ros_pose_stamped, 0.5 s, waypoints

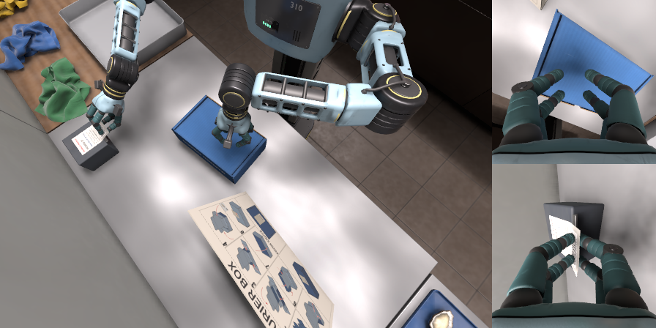R 668 -358 906, 76 -20 -62, -60 16 -79, 0, tips 19 -5 131, 19 7 131, -19 7 131, -19 -6 130. L 477 54 974, 11 -8 -99, 37 -92 12, 29, tips 18 23 131, 19 -22 131, -19 -22 131, -19 23 131. Base. Camera 680 253 1577, -24 -19 -95, -55 83 -2
right_pose: {position: {x: 0.6676, y: -0.3577, z: 0.9057}, orientation: {x: -0.549, y: 0.712, z: -0.347, w: 0.268}}
right_gripper: {position: 0.0000}
right_thumb: {thumb_x: 0.0186, thumb_y: -0.0053, thumb_z: 0.1312}
right_index: {index_x: 0.0186, index_y: 0.0074, index_z: 0.1306}
right_middle: {middle_x: -0.0186, middle_y: 0.0065, middle_z: 0.1308}
right_ring: {ring_x: -0.0186, ring_y: -0.0063, ring_z: 0.1303}
left_pose: {position: {x: 0.4769, y: 0.0544, z: 0.9735}, orientation: {x: 0.979, y: 0.193, z: 0.044, w: 0.050}}
left_gripper: {position: 0.0290}
left_thumb: {thumb_x: 0.0185, thumb_y: 0.0229, thumb_z: 0.1313}
left_index: {index_x: 0.0186, index_y: -0.0224, index_z: 0.1308}
left_middle: {middle_x: -0.0186, middle_y: -0.0224, middle_z: 0.1310}
left_ring: {ring_x: -0.0186, ring_y: 0.0226, ring_z: 0.1311}
base: {forward: 0.0000, left: 0.0000, turn_left: 0.000}

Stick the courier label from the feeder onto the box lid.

right_pose: {position: {x: 0.6751, y: -0.3603, z: 0.9548}, orientation: {x: -0.549, y: 0.712, z: -0.346, w: 0.268}}
right_thumb: {thumb_x: 0.0186, thumb_y: 0.0111, thumb_z: 0.1219}
right_index: {index_x: 0.0186, index_y: -0.0135, index_z: 0.1182}
right_middle: {middle_x: -0.0186, middle_y: -0.0156, middle_z: 0.1174}
right_ring: {ring_x: -0.0186, ring_y: 0.0136, ring_z: 0.1188}
left_pose: {position: {x: 0.5186, y: 0.0809, z: 0.9744}, orientation: {x: 0.999, y: -0.040, z: 0.000, w: 0.000}}
left_gripper: {position: 0.0297}
left_thumb: {thumb_x: 0.0185, thumb_y: 0.0231, thumb_z: 0.1313}
left_index: {index_x: 0.0186, index_y: -0.0228, index_z: 0.1309}
left_middle: {middle_x: -0.0186, middle_y: -0.0226, middle_z: 0.1311}
left_ring: {ring_x: -0.0186, ring_y: 0.0230, ring_z: 0.1312}
base: {forward: -0.0001, left: 0.0001, turn_left: 0.000}
